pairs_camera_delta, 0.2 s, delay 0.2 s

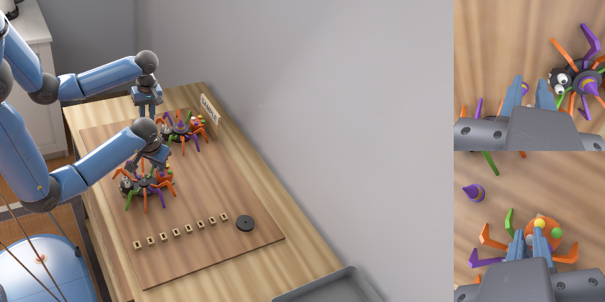R -218 44 1456, 6 46 89, 90 37 -25, 14. L -280 -118 1573, -11 73 68, 92 -18 35, 23. Camera 1119, 12 -73 -67

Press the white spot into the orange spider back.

R: position x=+0 y=+0 z=+2 rotation rx=-0.6 ry=-0.1 rz=+0.0 grip=+15 | L: position x=+1 y=+0 z=+0
